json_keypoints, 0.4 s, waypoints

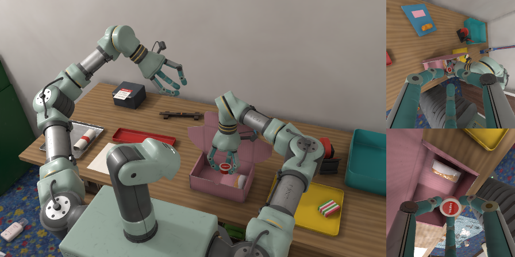R 510 -27 120, -13 1 -99, -99 6 13, 39, tips 0 -28 146, 25 13 146, -23 13 146. L 584 157 366, 18 -67 -72, 31 -65 69, 30, tips 0 23 147, 20 -12 147, -20 -11 146. Base. Camera -327 -280 1017, 71 31 -64, 36 -93 -5
{"right": {"points": [525.9, -28.2, 239.4, 538.9, -29.0, 116.6, 481.0, -25.3, 124.4], "thumb": [0.0, -27.6, 145.9], "index": [24.6, 12.8, 145.8], "middle": [-23.2, 12.9, 146.0]}, "left": {"points": [562.6, 238.3, 451.6, 591.8, 140.9, 383.1, 576.2, 173.8, 348.3], "thumb": [0.0, 23.0, 146.7], "index": [20.3, -11.8, 146.8], "middle": [-20.0, -11.4, 146.5]}, "base": [0.0, 0.0, 0.000]}

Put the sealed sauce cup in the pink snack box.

{"right": {"points": [528.6, 10.7, 240.1, 533.9, 11.0, 118.2, 490.7, 12.7, 124.2], "thumb": [0.0, -23.8, 144.9], "index": [21.1, 10.4, 144.8], "middle": [-18.4, 10.4, 144.1]}, "left": {"points": [562.4, 238.4, 451.8, 591.6, 141.1, 383.1, 576.2, 173.7, 348.5], "thumb": [0.0, 23.8, 146.4], "index": [20.1, -11.3, 146.1], "middle": [-20.1, -11.3, 146.1]}, "base": [0.0, -0.2, 0.000]}
